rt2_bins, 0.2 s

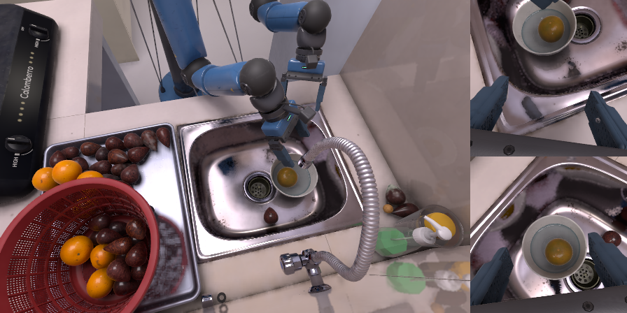R 573 -332 787, 61 3 -79, 4 -100 0, 92. L 517 -180 766, 30 -47 -83, -95 -25 -19, 94. Camera 577 -665 1332, -21 37 -91, 84 54 3

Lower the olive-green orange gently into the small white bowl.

1 128 128 128 128 128 128 4 128 128 128 128 128 128 1
